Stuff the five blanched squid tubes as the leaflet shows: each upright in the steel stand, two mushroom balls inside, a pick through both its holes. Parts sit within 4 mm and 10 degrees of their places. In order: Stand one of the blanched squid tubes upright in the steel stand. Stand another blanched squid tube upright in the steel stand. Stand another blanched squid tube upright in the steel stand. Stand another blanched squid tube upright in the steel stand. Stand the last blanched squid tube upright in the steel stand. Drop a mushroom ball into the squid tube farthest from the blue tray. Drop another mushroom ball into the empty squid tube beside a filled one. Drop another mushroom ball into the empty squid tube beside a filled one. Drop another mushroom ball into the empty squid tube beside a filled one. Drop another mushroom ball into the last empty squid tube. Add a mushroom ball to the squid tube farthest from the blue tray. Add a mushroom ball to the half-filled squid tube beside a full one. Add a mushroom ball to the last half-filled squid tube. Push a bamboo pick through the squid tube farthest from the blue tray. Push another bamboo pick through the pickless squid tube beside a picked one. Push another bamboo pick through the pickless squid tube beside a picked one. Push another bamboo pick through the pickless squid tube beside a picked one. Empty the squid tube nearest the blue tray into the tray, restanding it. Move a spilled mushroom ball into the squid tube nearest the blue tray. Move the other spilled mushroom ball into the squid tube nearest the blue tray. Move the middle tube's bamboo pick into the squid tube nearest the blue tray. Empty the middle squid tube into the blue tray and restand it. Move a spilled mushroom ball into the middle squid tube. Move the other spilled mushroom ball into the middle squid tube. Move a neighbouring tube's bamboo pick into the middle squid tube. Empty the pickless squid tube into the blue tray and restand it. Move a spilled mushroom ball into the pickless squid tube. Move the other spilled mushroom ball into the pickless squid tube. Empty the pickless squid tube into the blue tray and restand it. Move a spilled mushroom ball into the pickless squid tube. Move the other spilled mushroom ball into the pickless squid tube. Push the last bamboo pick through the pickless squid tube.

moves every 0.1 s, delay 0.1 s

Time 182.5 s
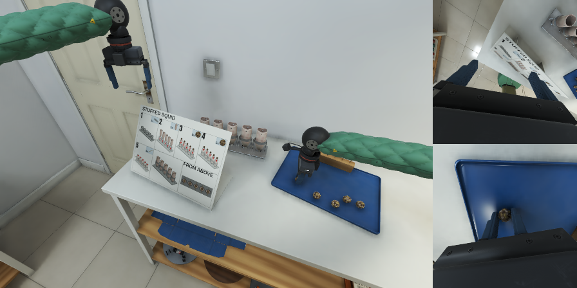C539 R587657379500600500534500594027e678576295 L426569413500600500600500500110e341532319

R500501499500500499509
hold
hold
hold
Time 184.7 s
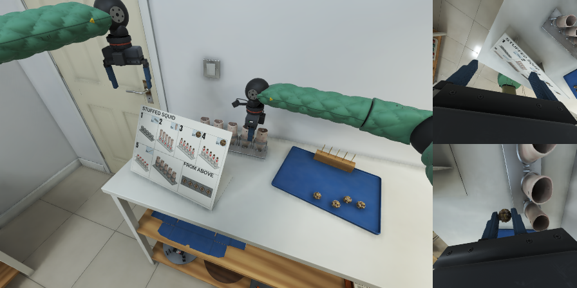C539 R538628414501600500534500594027e637569340 L426570412500600500600500500110e342532318

R458484530
R457484530
R457484531
R456484532
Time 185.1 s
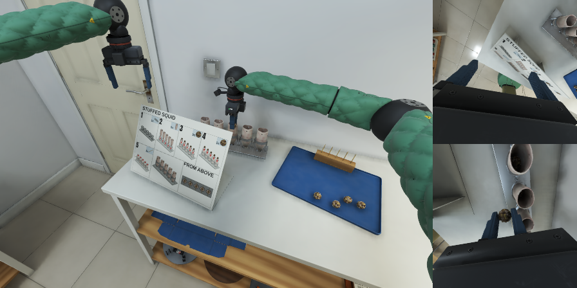C539 R518621430501600499534500594027e617566351 L426570412500600500600500500110e342532318

R456484532
R456484532
R458491530
R461500528
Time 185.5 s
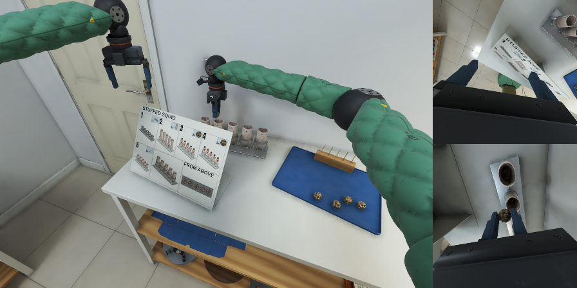C539 R499615443501600499534501594027e594562359 L426570412500600500600500500110e342532318

R474514519
R488524510
R499523503
R501514499
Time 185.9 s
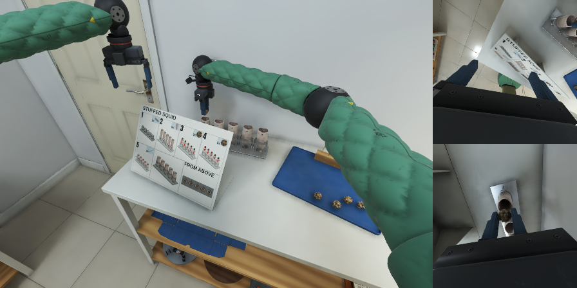C539 R487620452501600500534500594027e578564362 L427570412500600500600500500110e343532318

R502507499
R501505498
R500503498
R501502499
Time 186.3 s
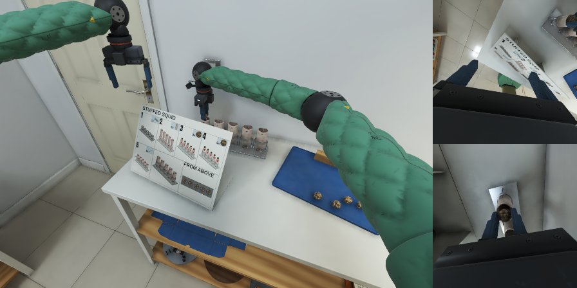C539 R486625452500600500534500594027e577566362 L427569411500600500600500500110e342532318

hold
R502500499
hold
hold
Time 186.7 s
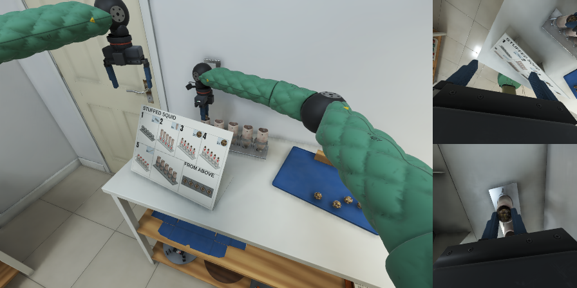C539 R487626453501600500534500594027e577567362 L427570412500600500600500500110e343532318

hold
hold
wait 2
R503498498
hold
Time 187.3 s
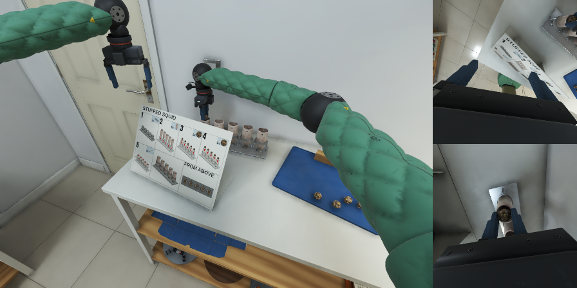C539 R486626453501600500534500594027e577567362 L427569412500600500600500500110e343532318

R502498498
hold
hold
R501498498500500500510
R501498499500500500509
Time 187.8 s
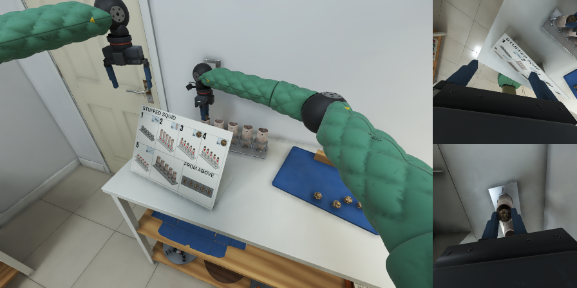C539 R487626452501600500534500594027e577567362 L427569412500600500600500500110e343532318

hold
hold
R501496498
R501486498
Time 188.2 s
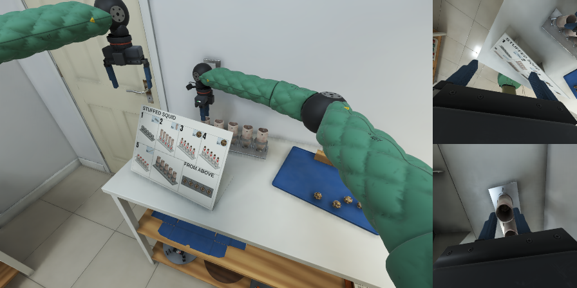C539 R487626452501600500534500594036e577567362 L427570412500600500600500500110e343532318

R504476496
R517477486
R531485474
R542493467
